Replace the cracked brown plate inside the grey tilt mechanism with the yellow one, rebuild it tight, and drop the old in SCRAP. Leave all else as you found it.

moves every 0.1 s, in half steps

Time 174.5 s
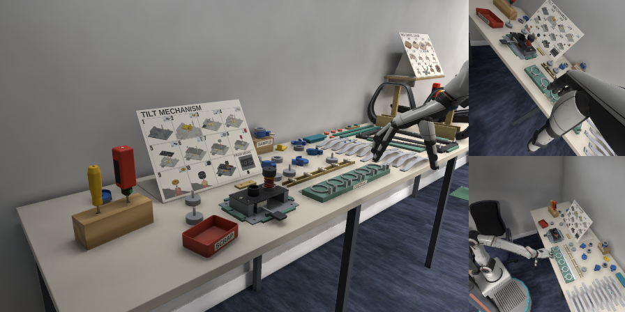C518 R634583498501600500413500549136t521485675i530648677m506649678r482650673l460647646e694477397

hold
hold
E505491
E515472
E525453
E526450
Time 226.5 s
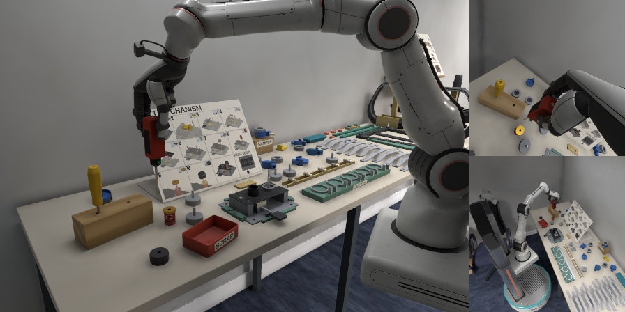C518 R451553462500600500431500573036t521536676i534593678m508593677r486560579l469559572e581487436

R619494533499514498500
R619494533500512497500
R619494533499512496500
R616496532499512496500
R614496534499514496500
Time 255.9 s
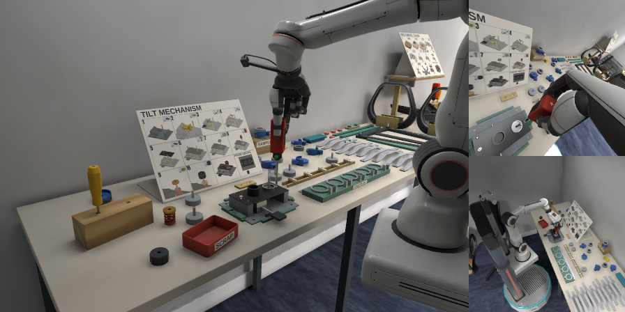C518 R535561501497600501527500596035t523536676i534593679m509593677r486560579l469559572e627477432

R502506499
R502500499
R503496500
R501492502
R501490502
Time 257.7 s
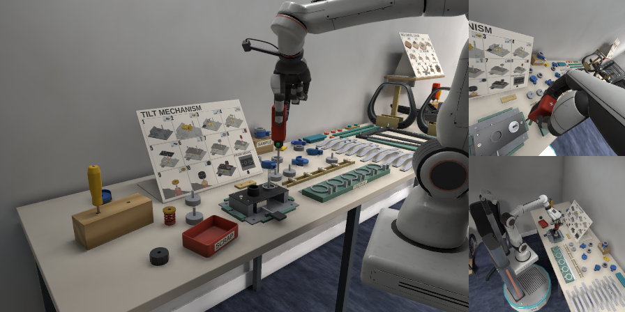C518 R535549501498600500519500598036t522536676i534593679m509593677r486560579l469559572e630478431

R484418493500478503500
R463434486500476503500
R443460477500474500500
R421488466500474500500
R406504460500474503500
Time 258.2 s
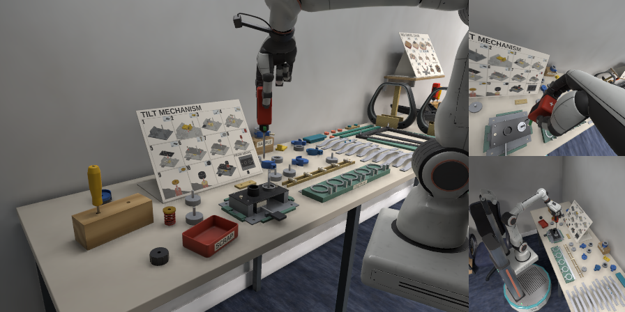C518 R520537495498600500496500600036t522536676i534593679m509593677r486560579l469559572e628477432

R398512456500474503500
R396512458500474503500
R398514456500474503500
R398514456500472503500
R396512458498472504500
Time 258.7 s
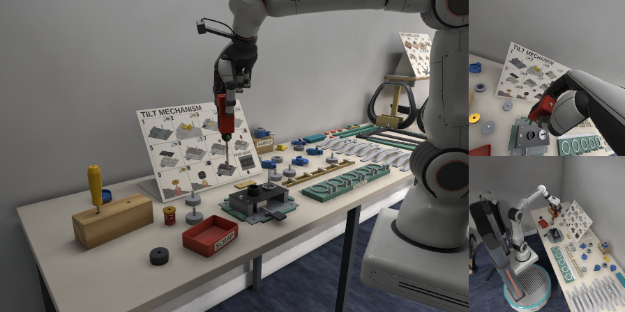C518 R492541483499600500471500596036t522536676i534593679m509593677r486560579l469559572e611478436

R396512458498474504500
R398512456498474504500
R398512456499472506500
R398512459499472506500
R396512458498474504500
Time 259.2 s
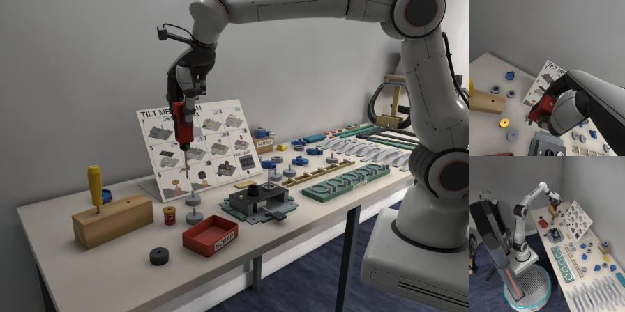C518 R463545471499600499447500585036t522536676i534593679m509593677r486560579l469559572e591483437

R396512458498474504500
R399512458499474506500
R402510458499474506500
R407510462498476504500
R421512469498480504500
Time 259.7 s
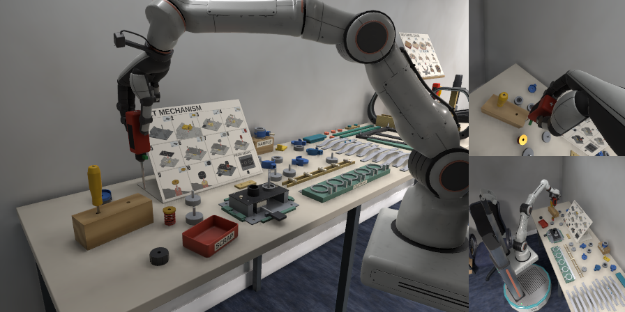C518 R436549460500600498429501570036t522536676i534593679m509593677r486560579l469559572e568495437

R443512477498484504500
R466506486
R485502497499496506500
R497498500
hold
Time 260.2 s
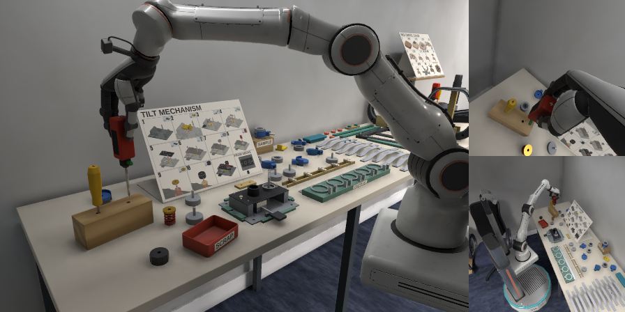C518 R429551457498600498425500566036t522536676i534593679m509593677r486560579l469559572e561501436

hold
hold
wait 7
Rt505539487
hold
hold
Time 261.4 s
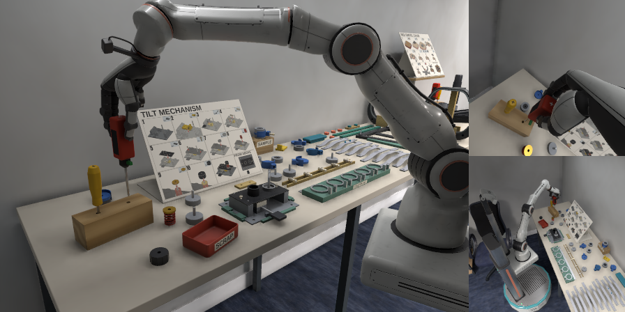C518 R429551457497600498425499566036t523536676i534593679m509593677r486560579l469559572e561501436

R504498502
R503502500497500500500
R503506500
R503512500
R503516500498502501500
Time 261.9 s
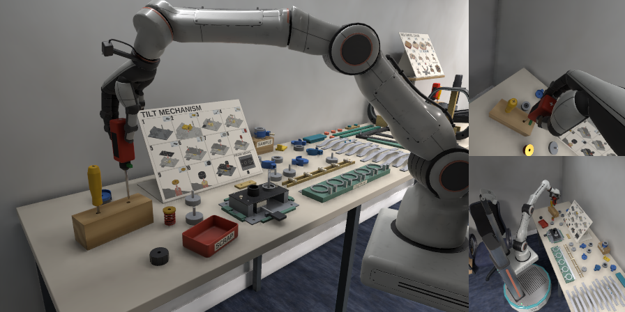C518 R429554457498600497425501566036t523536676i534593679m509593677r486560579l469559572e561501437

R503520500
R503526500
R504534502
R504542502
R504542502
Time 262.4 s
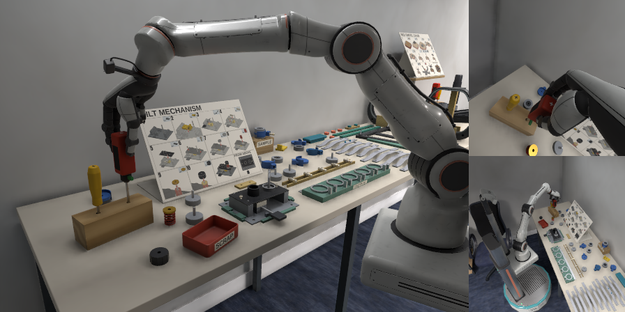C518 R429563457497600496425501566036t523536676i534593679m509593677r486560579l469559572e562501437

R504538499
R504530499
R503516500
R503506500
hold
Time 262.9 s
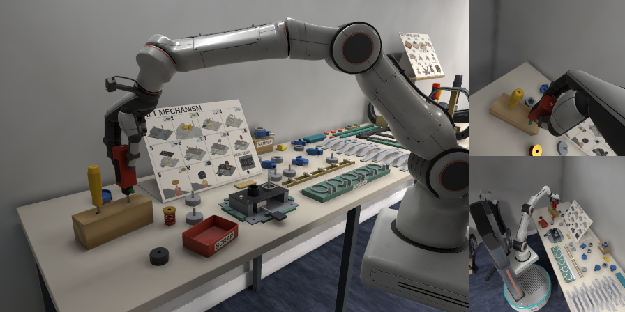C518 R429571457497600496425500566036t523536676i534593679m509593677r486560579l469559572e562501437

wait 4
Rt502520495i499489497m500491497
Rt499500500i500499500m500499500
Rt500499500i500501500m500501500
Rt500499500i500502500m500502500
Rt500500499i500503500m500502500
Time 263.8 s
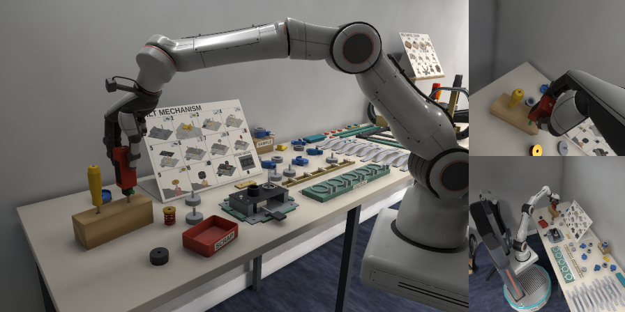C518 R429571457497600496425500566041t523533677i534595679m509595678r486560579l469559572e562501437

Rt500499500i500503500m500502500
Rt500493500i500509500m500508500r500500504l500498504
Rt499491500i500511499m500511500r500498505
Rt499494500r500497510l501497508
R503496500l501498506
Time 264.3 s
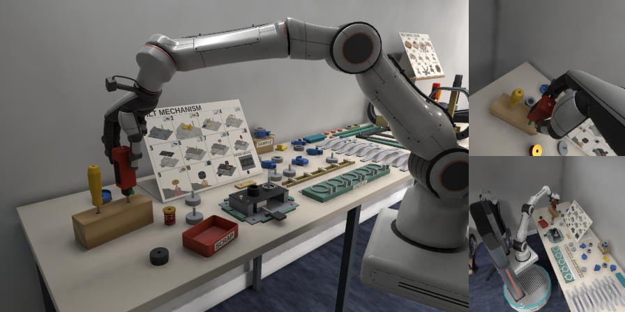C518 R429571457497600496425501566060t522525676i534606678m509606678r486558585l469557577e562501437

Ri500501500r500500505l501500505
Rr500500503l500500502
R504494502r500500503l500500503
R504488502
R501478502r500500502l501500502
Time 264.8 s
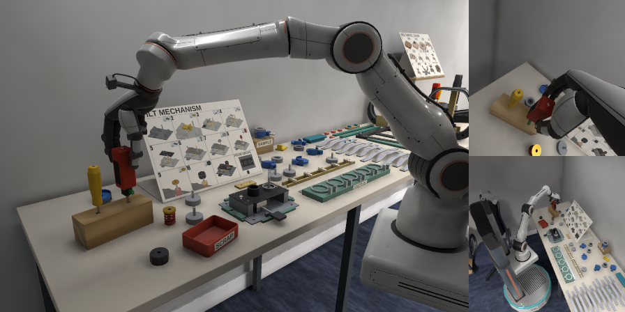C518 R429569457497600496425501566061t522525677i534607678m509607678r486558593l469556584e562501437

R501468502
R503458500
R503450500
R503452500
R503458500
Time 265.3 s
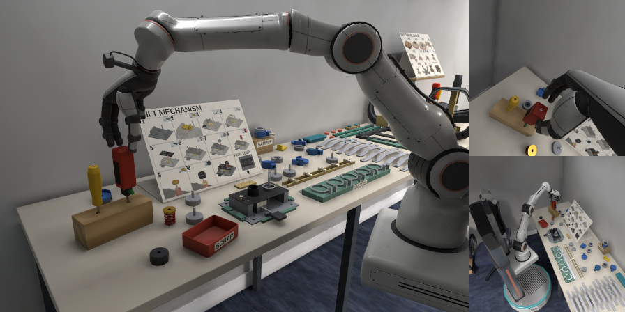C518 R429558457497600496425500566061t522525677i534607678m509607678r486558594l470556584e562501437

R503470500
R503480500
hold
hold
hold
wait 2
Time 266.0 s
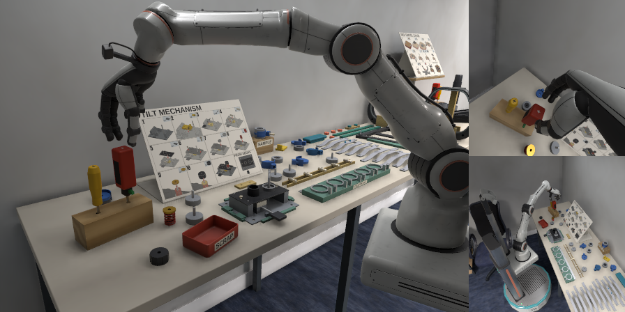C518 R429555457497600496425501566061t522525677i534607678m509607678r486558594l470556584e561501437

R504486502500506500500t500505500i500495500m500495500
R507474502500514500500
R517470505500528500500t500505500i500495500m500495500
R530476509502542499500t500504500i500495500m500496500
R552492517502552499500t500504500
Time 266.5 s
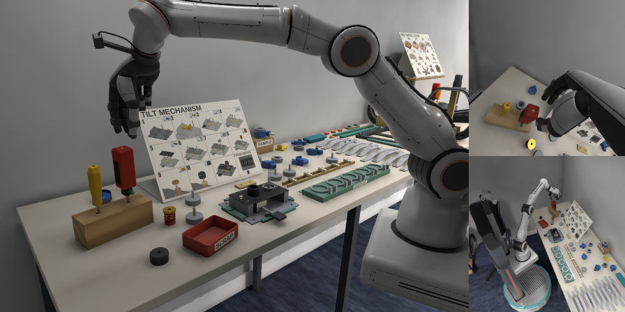C518 R433549458496600497444500583048t522532677i534600678m509600678r486558594l470556584e560502435

R572512522500560497500t500504499m500497499
R588532526502564496500t501514498i499494499m500493498r500500497l500500497
R596546530502566496500t499500500i499500500m499500500r500499500l500499500
R598550532501564494500t499497501i500501500m500502501l500500501
R598550532499564493500r500500502
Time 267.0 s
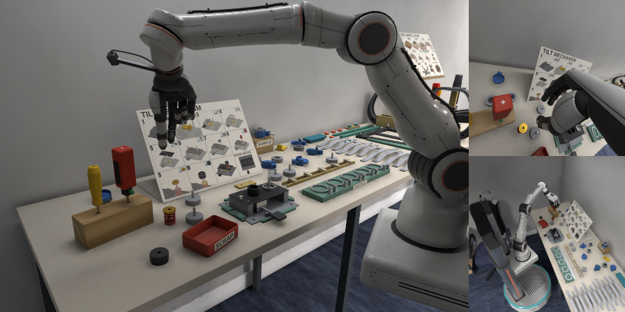C518 R456560465495600499500501600042t521535676i533598678m509599678r486557593l470555584e567496433

R598552532499564493500
R600554532501564494500
R600554532501564494500
R600552532499566493500
R599554533499566493500
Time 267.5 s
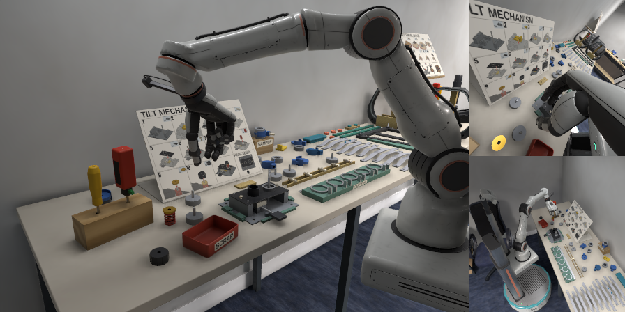C518 R482574474496600501557502582044t521534677i534599678m509599678r486557594l470556585e571494436

R598552532498564494500
R600552532498564494500
R599550533498564494500
R595552531498562494500
R587548528499556496500
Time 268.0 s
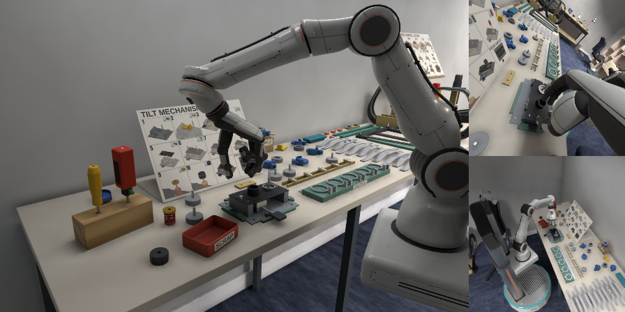C518 R507589482499600500593501537044t521534677i534599678m509599678r486557594l470556585e574492443

R572542522497546497500
R552534517497534497500
R530522509499518498500
R514514501499508498500
R506504501
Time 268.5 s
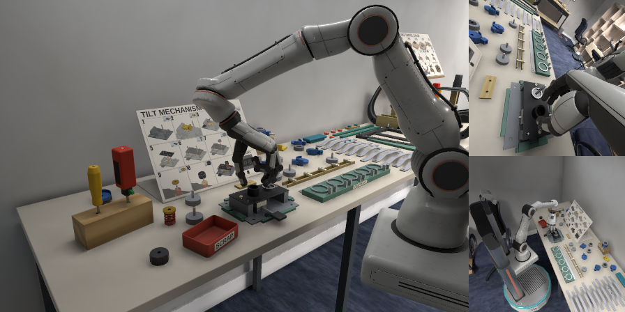C518 R516596484500600499599500516044t521534677i534599678m509599678r486557594l470556585e575492448

hold
hold
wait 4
R500502500
R500504500
R500510500
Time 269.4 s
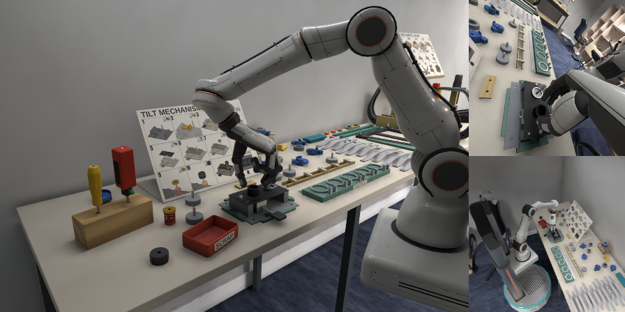C518 R516596484500600499599500516044t521534677i534599678m509599678r486557594l470556585e574492448

R500516500502498499500
R502520499
R502520499
R502514499
R501508502
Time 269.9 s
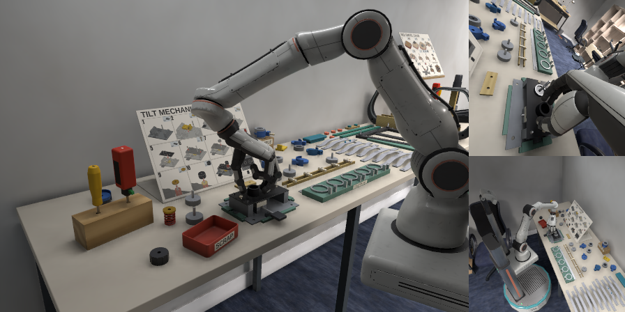C518 R515601484501600500599499517044t521534677i534599678m509599678r486557594l470556585e572494448

R503502500
hold
hold
Rt500504500i500498500m500497500
Rt500506500i500496500m500495500
Rt500506500i500496500m500495500
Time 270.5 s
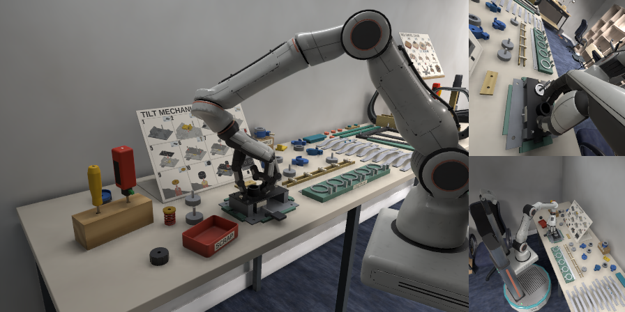C518 R515602484501600500599499517039t521537677i534597678m509597678r486557594l470556585e572494448

Rt500505500i500496500m500495500
Rt500499500i500496500m500495500
Rt500499500i500496501m500495500
Rt500502499i500501500m500499499
Rt501514497i499497499m500496498r500500498l500500498
Rt502524494i499492497m499492496r500500496l501500496
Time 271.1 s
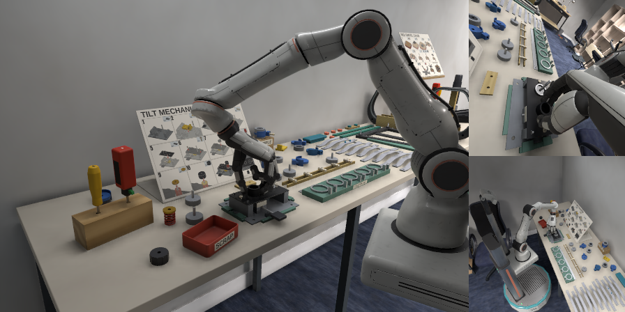C518 R515602484501600500599499517032t521539677i534593678m509591678r486557594l470556584e572494448

Rt503529491i498487496m499488495r500500496
Rm499487495r500500496l501501496
R503496500503500500500i498487496r500500496l501501496
R503492500504500499500r500500496
R503488500509500498500r499501496l500501497
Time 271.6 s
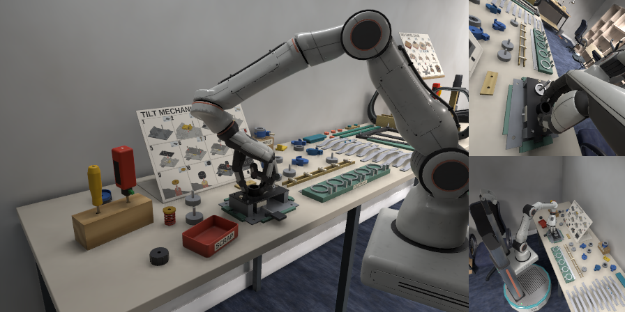C518 R515602484501600502599499517028t521542676i534592678m508590677r486557587l470557578e572494448

R502486499513500497500r499501496l500501497
R503484497513502497500
R503484497512500496500i498486496r500501496l500501497
R502488499509500495500
R502492499506500498500
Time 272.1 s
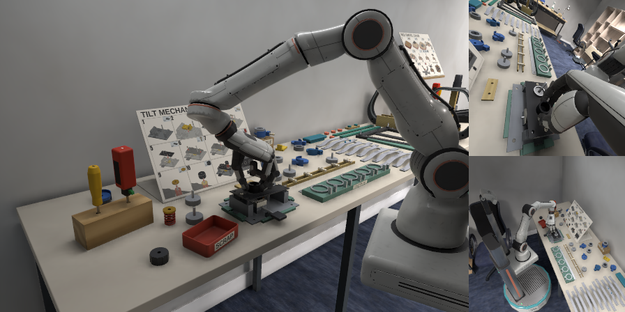C518 R515599484504599512598494516028t521543676i534593678m508590677r486558581l469559574e571494445

Rr500502498l500501499
hold
hold
Rr499502499
R503496500502500499500
hold
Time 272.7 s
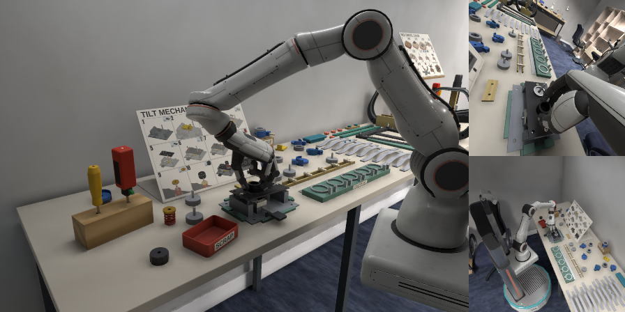C518 R515599484504599513598493516028t521543676i534593678m508590677r486561579l469560572e571494445

hold
R503494500502500499500
R503490500504500499500
R502482499506502498500t502525492i497485495
R502474499506502498500
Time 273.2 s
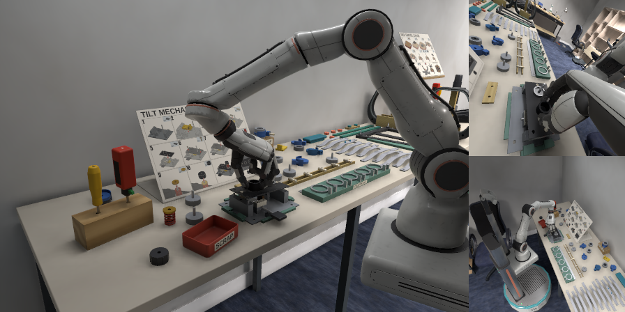C518 R515597484505599515599492515028t521543676i534593678m508590677r485561579l469560572e571494445

R502466499506500498500
R502456496
R502450499
R503448500502500499500
R503456500
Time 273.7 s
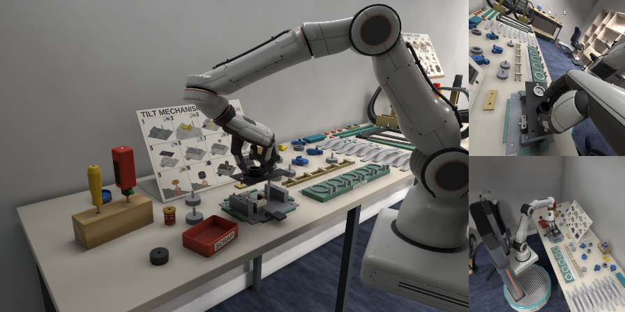C518 R515585484506598518598492515028t521543676i533593678m508590677r485561579l469560572e574492443

R500462500
R501474502
R503482500
hold
R503494500
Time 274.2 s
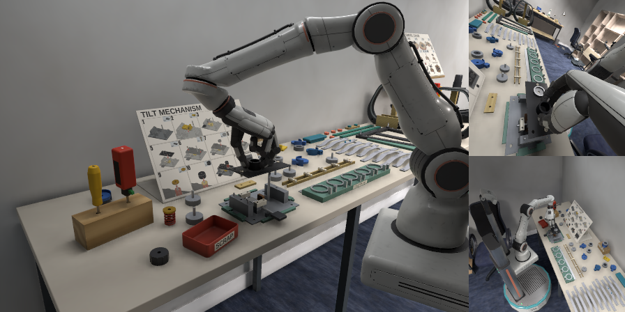C518 R515581484506598518598491515028t521543676i533593678m508590677r485561579l469560572e576491443

hold
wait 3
R503496500502500499500
R503498500
hold
Rt501525492i498484495m501489496
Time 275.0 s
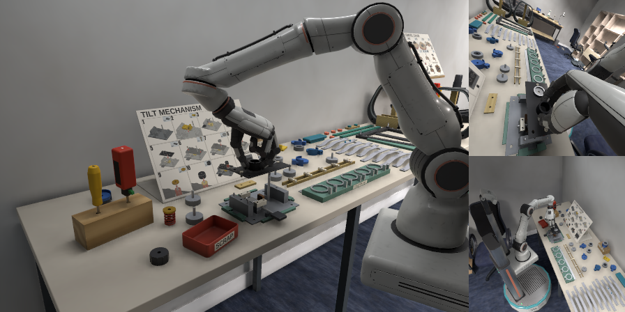C518 R515581484506598518598491515028t521543676i533593678m508590677r485561579l469560572e575491443

hold
hold
R503484500500496500500
R500472497500490500500
R494466487500480500500
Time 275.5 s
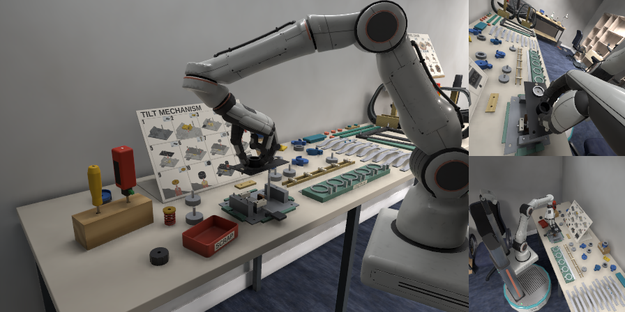C518 R515578483505598518597491521028t520543676i534593678m509590678r485561579l469560572e576490443

R486466473502472499500
R474476455502464499500
R460488437503458500500
R452506425501458502500
R446518417500456500500t503524493
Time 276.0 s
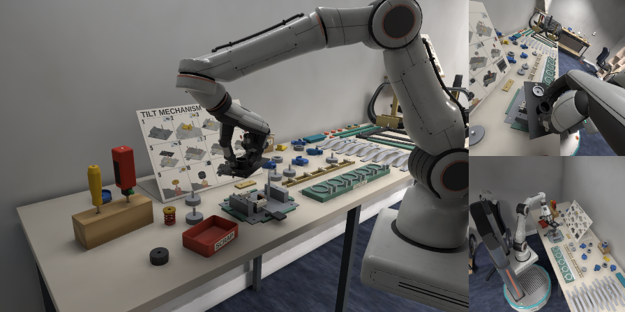C518 R504576468499598519584491554028t520543676i534593678m509590678r485561579l469560572e579488435

R444524414500456500500
R442522413498456501500
R444522412498456501500
R445522413498456501500
R444522414500456503500
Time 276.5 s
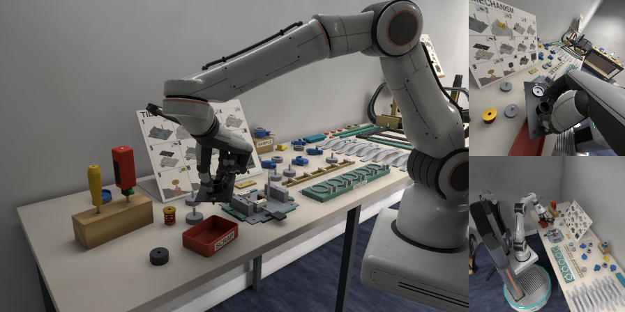C518 R487583444492598517555490583028t520542676i534593678m509590678r485561579l469560572e574492425

R442522416500456503500
R442522413498454501500
R442520416497454503500
R445522419497456503500
R447526422498456504500t504525493
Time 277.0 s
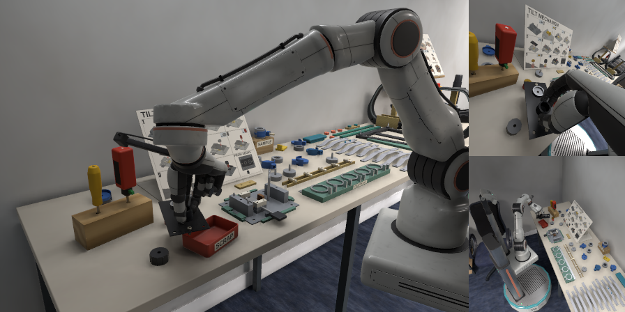C518 R471591421487598512516490598028t520542676i534593678m509590678r485561579l469560572e570497415

R456536433500458503500
R467544450498460504500
R479552471497466503500
R492550486497476503500
R497540497500486503500
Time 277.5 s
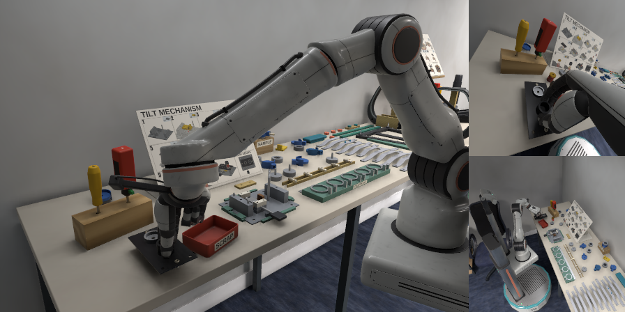C518 R463605410484598507486491599028t521542676i534593678m509590678r485561579l469560572e568499411

R501524502500494503500
R503510503
R503504503
R503504503
hold
R503504503500500500500
hold
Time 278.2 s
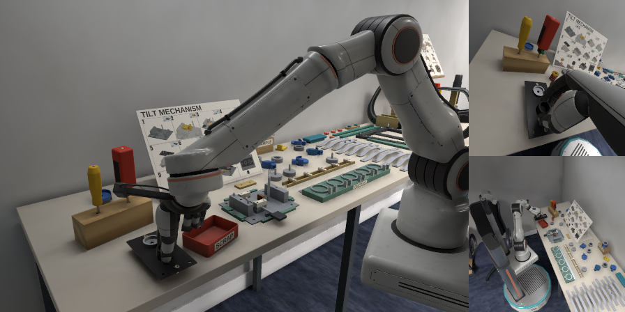C518 R463607410483598506485491598028t521542676i534593678m509590677r485561579l469560572e568499411

hold
Rt502513497i498492498m500495498
Rt500501500i500499500m500499500
Rt500499500i500501500m500501500
Rt500499500i500502500m500502500
Rt500498500i500502500m500502500
R503502503t500497500i500502500m500503500
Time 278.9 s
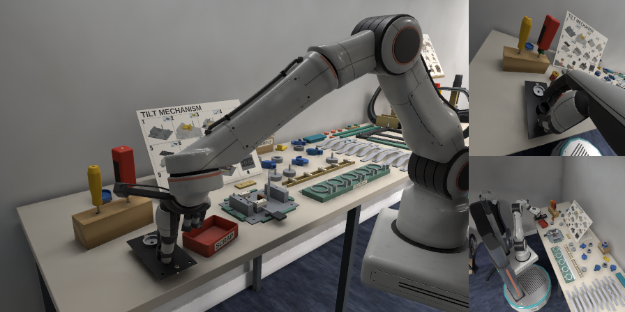C518 R463607410483598506485491598033t521540677i534596678m509593678r485561579l469560572e568499411

Rt500492500i500506500m500508500r500498505l501497503
Rt500492500i500504500l500498504
R504500502t500492500i500502500m500504500r500497510l501497508
R504494502t500494500r500499506l501499505
R503486500r500500505
